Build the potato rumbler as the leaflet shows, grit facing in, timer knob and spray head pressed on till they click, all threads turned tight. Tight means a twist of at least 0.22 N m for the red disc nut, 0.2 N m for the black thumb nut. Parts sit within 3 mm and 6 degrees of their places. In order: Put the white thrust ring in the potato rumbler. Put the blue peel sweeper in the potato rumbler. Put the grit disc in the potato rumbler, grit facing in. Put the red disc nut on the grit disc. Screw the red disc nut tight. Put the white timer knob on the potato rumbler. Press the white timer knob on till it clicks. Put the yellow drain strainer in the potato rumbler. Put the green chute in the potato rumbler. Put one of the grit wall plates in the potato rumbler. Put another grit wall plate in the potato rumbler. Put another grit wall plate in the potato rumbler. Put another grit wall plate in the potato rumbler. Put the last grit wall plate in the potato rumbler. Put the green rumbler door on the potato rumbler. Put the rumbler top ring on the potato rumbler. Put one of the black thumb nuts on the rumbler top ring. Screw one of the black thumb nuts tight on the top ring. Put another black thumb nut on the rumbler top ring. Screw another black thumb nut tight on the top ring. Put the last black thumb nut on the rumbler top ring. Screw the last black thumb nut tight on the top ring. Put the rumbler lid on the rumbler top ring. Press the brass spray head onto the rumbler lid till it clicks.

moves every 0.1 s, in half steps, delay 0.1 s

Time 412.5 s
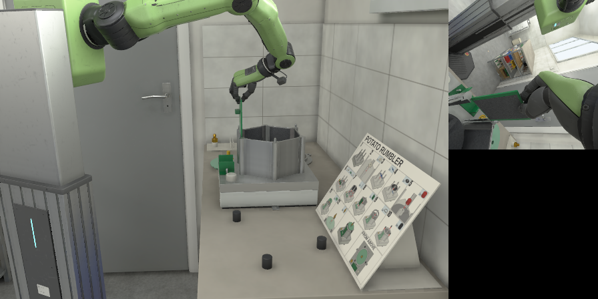C517 R513563601486582556401487494000t514541624i524553626m506554625r490543556e511481535

hold
hold
hold
R502504494e500498500
R502494494e500488500
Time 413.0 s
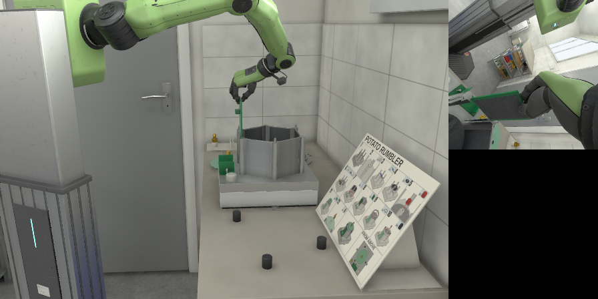C517 R513563601486582556401487494000t513541623i524553626m506554625r490543556e511481535

R502488496e500482500
R500490498
R496494500
hold
hold
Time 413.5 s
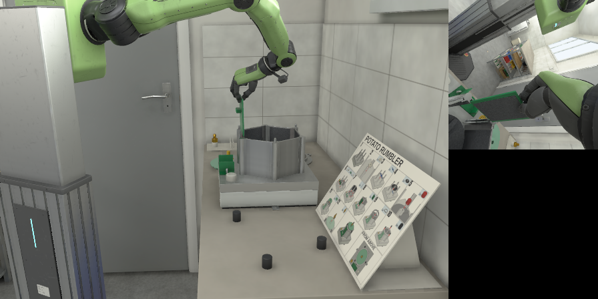C517 R513561600485582556401486494000t513541623i524553626m507554625r490543556e511479534

hold
R500498500498502502500
R496498500498506502500
hold
hold
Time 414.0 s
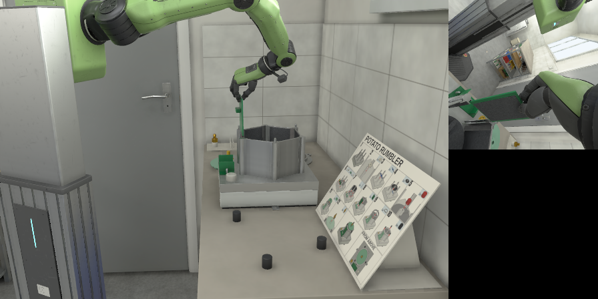C517 R513561600486582555401485497000t513541623i524553626m507554625r490543556e511478534

hold
hold
R500502502e500508500
R500510502e500516500
R500518500e500522500
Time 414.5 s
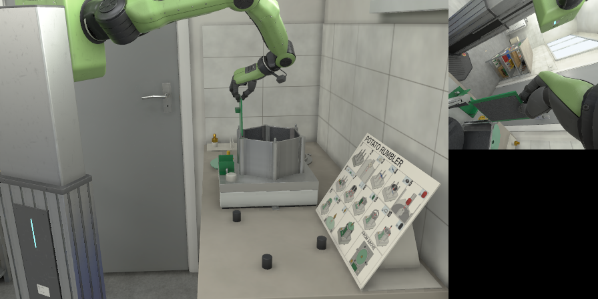C517 R513561600486582555401485497000t513541623i524553626m507554625r490543556e511479534

R500514500e500518500
Re500508500
hold
hold
R498500500
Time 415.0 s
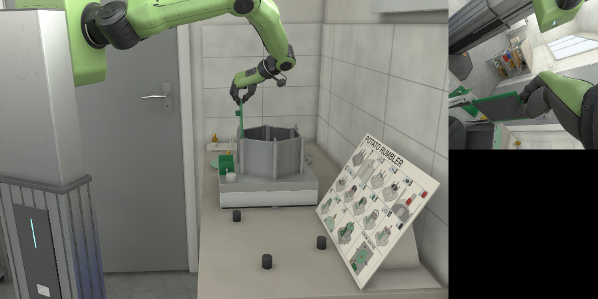C517 R513564600486582555401485497000t513541623i524553626m507554625r490543556e511482534

hold
R500504500e500506500
R500512500e500516500
R500526500e500530500
R500542500e500540500
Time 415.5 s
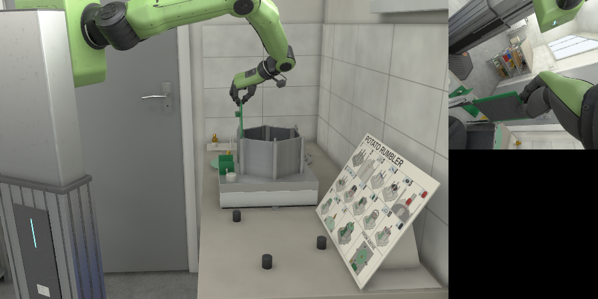C517 R513566600486582555401485497000t513541623i524553626m507554625r490543556e511484534

R500554500e500548500
R500556502e500548500
R500550502500500502500e500546500
R500548502e500546500
R500548502e500546500
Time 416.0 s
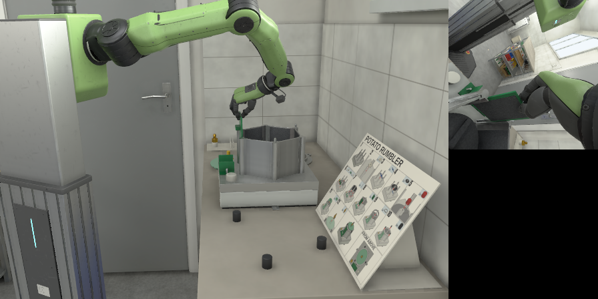C517 R513579600487582555401486497000t513541623i524553625m507554625r490543556e511497534

R498548502e500546500
R498546502e500546500
R498546502e500546500
R498542502e500544500
R498534502e500542500
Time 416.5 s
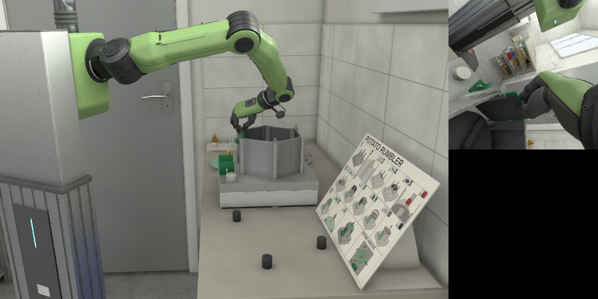C517 R513592600487582555401486497000t513541624i524552625m507554625r490543556e511510534

R498520502
hold
R496500500
hold
hold
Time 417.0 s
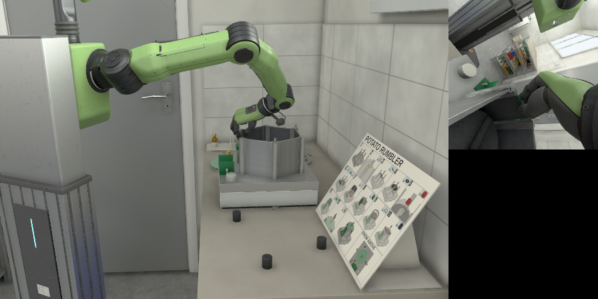C517 R513595600486582555401485497000t513541624i524553625m507554625r490543556e511513534

Rt507542474i494478489m497478486
Rt502516494i498492497m499492496
Rt500499500i500501500m500501500
Rt500498500i500502500m500502500
Rt500498499i500503500m500503500
Rt500498499i500504500m500504500
Rt502493500i500507500m500507500r500498504
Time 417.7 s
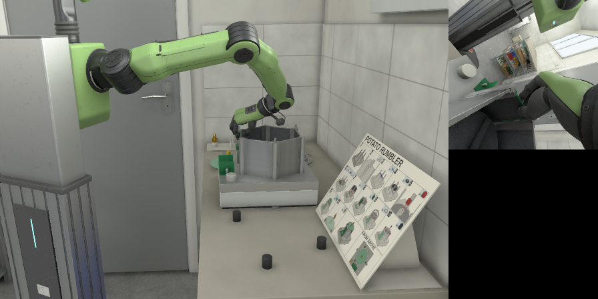C517 R513595600486582555401485497005t513536624i524555626m507557626r490543556e511513534

Rt502493500m500504500r500499505
Rt502496501r500499505
Rr500499506
R500498500t500501501
R500488500500498502500r500499504
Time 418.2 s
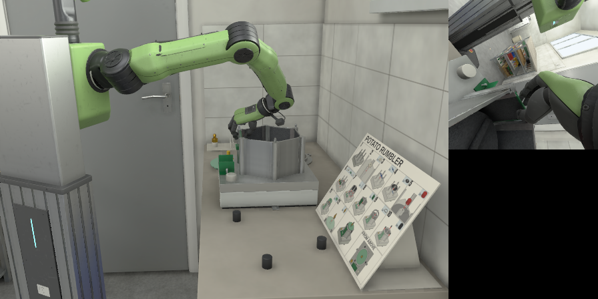C517 R513595600486582555401485497016t515530624i524562626m507562626r490541563e511513534

R502474502500498504500t500501500
R502458502500496508500
R500450500498496508500
R500454500498496508500
R500466500
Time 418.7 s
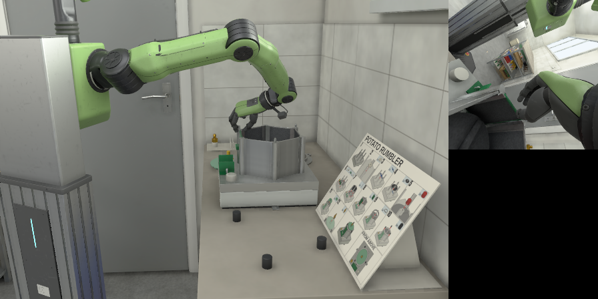C517 R513586600480582554402480494015t515532625i524562626m507562626r490540566e510510533

R500482500500498502500
hold
hold
hold
Rt500499500i499502500m499500499
Rt500490502i499513503m499493494
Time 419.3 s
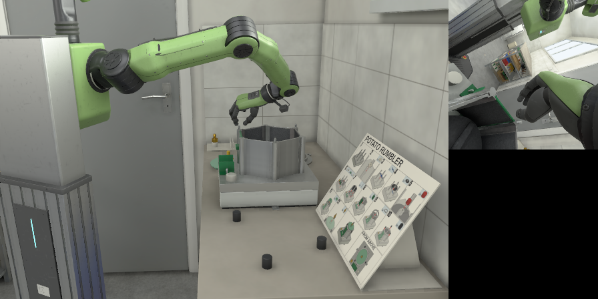C517 R513583600478581554403478493015t515531625i524562626m507562625r490540566e510509533

Rt500475502i496529502m498482476
Rt500463499i493537498m499483461
Rt500466496i493530495m500491463
Ri497517496m500500476
Ri498507498m501499490
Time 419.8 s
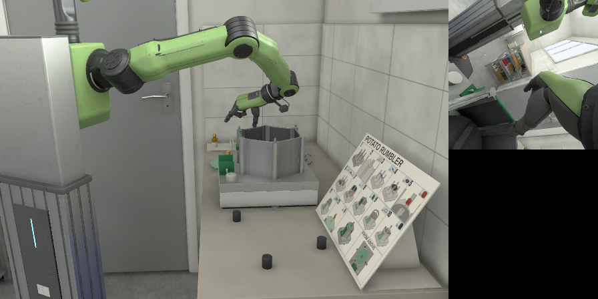C517 R513583600478581554403478493068t515491623i517604624m505544581r490540566e510509533

Rm501499494
Rm501500496
hold
hold
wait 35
R510496496496508504500t500513502i499494502
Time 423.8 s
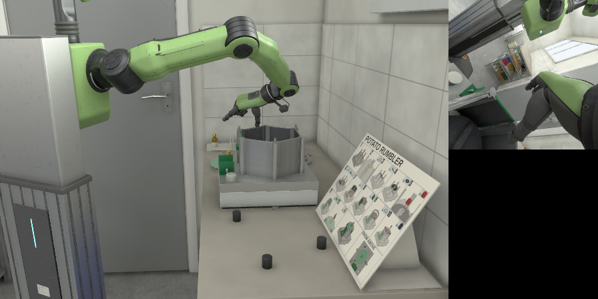C517 R513583600478581554403478493072t515488622i516606624m506544574r490540566e510509533

R522494492490516506500t501517500i500488502
R534492486482524510500t501517496
R540490481478528512500t500513489i500488497
R538490483480526510500t501512484i500490491
R528494488486520508500t501510487i500488484
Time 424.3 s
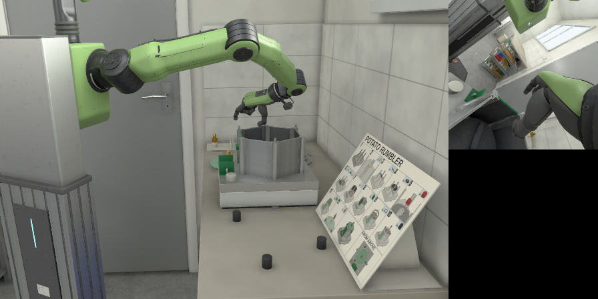C517 R521581596481587546406471516039t516512614i515587622m506544574r490540566e510511530

R514496494i501489485
R504498498i501491491
R500500500500500500500t500503500i501496497
Rt500502500i500499499
Rt500504499i500496498m500500499
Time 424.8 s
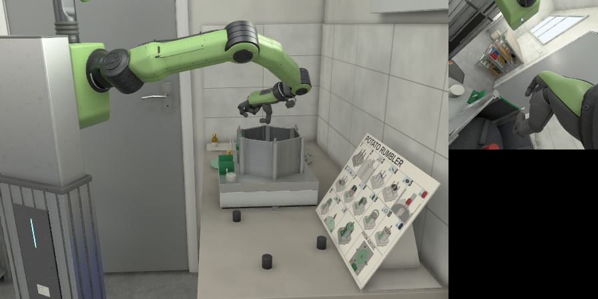C517 R523581595481588544407469521026t516519607i517575608m506544574r490540566e510512530

Rt500501500i500499500m500499500
Rt500503499i501496499m500500499r500500499 B503500502
Rt500499500i500501501m500500501r500500501 B511500510
B522500522
R500502508r500500501 B534501536
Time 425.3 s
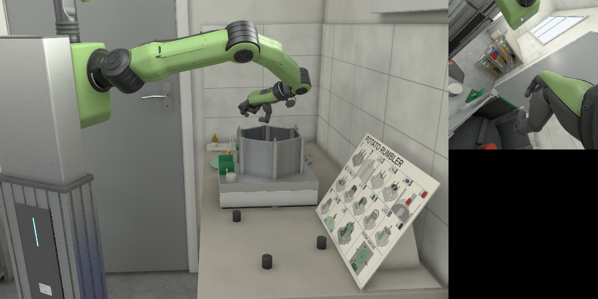C517 R523580601480587544407469519023t516521606i517573607m506543574r490540566e512512536

B545502547
B555503555
R498500506 B561504560
B565504564
B568505565
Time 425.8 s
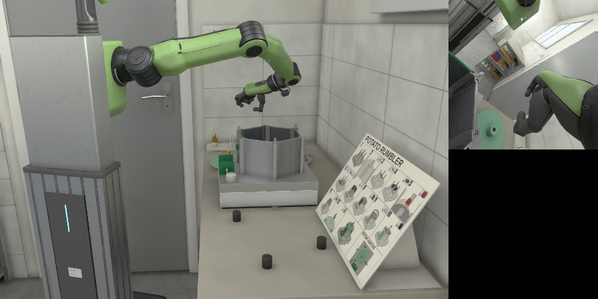C517 R519581655472588539405469501023t516520606i517574608m506544575r490540566e520512588

B569505565
B566505562
B561504556
B554503549
B545503541
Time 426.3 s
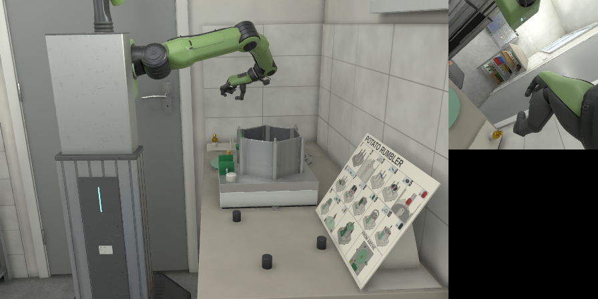C517 R503581710465588532407469482023t516520606i517574608m506544575r490540566e519512639

B536502533
B525502522
R502498496 B512501509
hold
hold
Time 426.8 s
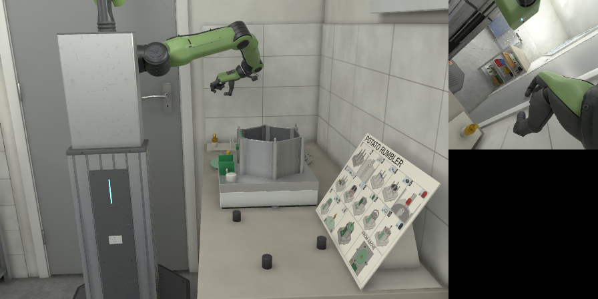C517 R493581733462588529409469474024t516520606i517574608m506544575r490540566e513512668

hold
hold
hold
R500500500
hold
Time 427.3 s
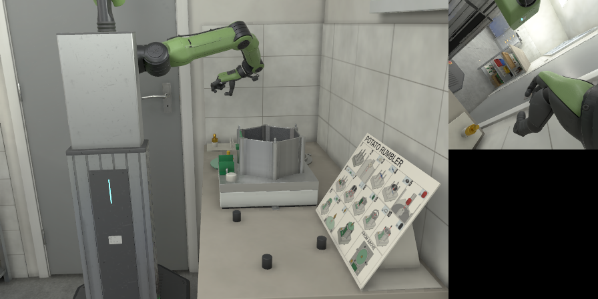C517 R493581732462588529409469474024t516520606i517574608m506544575r490540566e513512668

hold
hold
R518516500494510500500 B500500500
R542534495488524498500
R568554489482538498500
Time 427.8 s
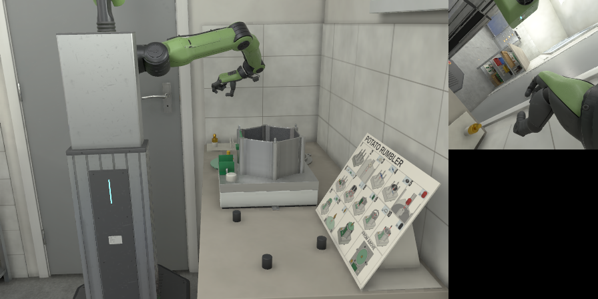C517 R497584732465589529407469482024t516520606i517574608m506544575r490540566e514514667

R586568481478548496500
R594574477474552494500
R592574473474552490500
R592572471474552488500
R592570467472554486500
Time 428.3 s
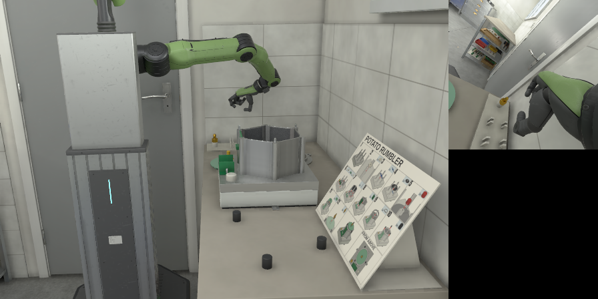C517 R521603725482596520408476532024t516520606i517574608m506544575r490540566e518525661

R594568465472556484500
R596568465474558480500
R596564465476558478500
R594558463478556476500
R580544467484546478500
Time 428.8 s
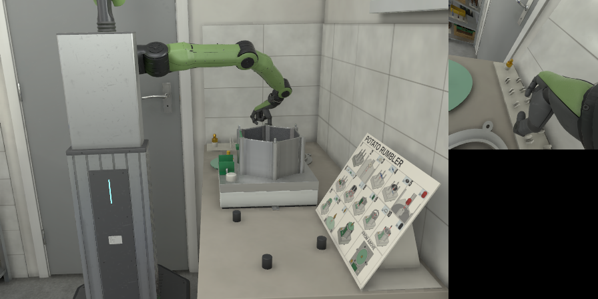C517 R546620714504600501435502576024t516520606i517574608m506544575r490540566e519531658

R558530475490532482500
R532516488494518490500
hold
hold
hold
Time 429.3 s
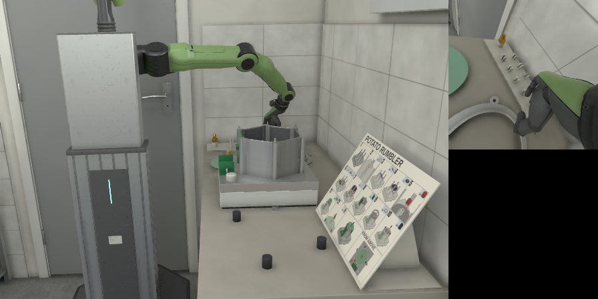C517 R555624710511599495449510585024t516520606i517574608m506544575r490540566e519532657

R498502500
R500510500e500510500
R500526500e500526500
R500542500e500540500
R500552500e500546498
R500554500e500548498
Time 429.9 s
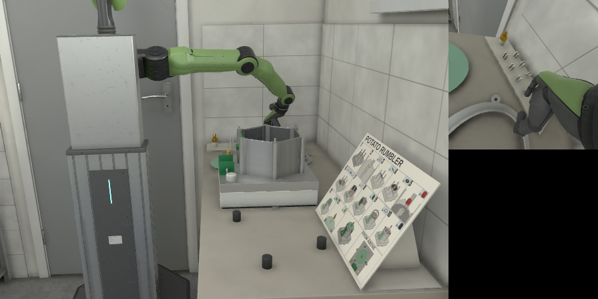C517 R554630710511599495449510585024t516520606i517574608m506544575r490540566e519539657

R500548500e500546500
R500536502e500542502
R500520502e500524502
hold
R500498500
